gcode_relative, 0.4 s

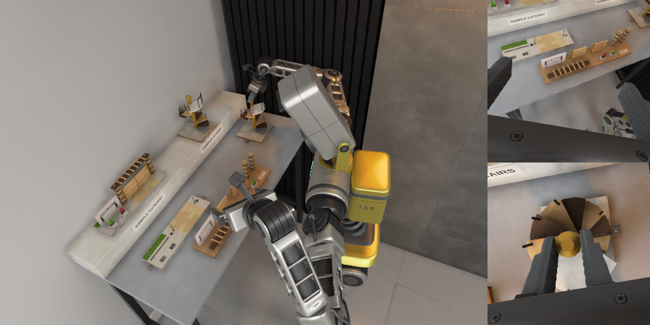R 472 -536 210, 42 -7 -91, -16 -99 0, 24. L 249 312 509, 59 -56 -58, -72 -70 -6, 110. Base. Camera 15 789 1153, 28 -66 -70, -96 -27 -12

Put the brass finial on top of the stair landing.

T1 G91 G1 X0.0 Y0.0 Z-7.4 A0.0 B0.0 C0.0 S43.8
